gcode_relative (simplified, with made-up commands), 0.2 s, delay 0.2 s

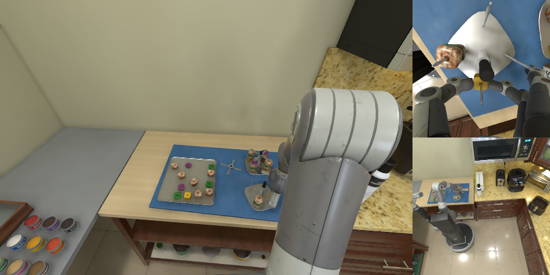R 459 -169 52, 3 -2 -100, 84 -54 4, 27, tips 0 -27 158, 30 101 174, 0 23 160, -30 102 173. Base. Head -2 39. Camera 26 153 753, 78 -3 -63, -4 -100 0

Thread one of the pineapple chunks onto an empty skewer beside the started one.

G91 G1 X0.3 Y0.0 Z-3.3 A0.0 B0.0 C0.0 S12.4
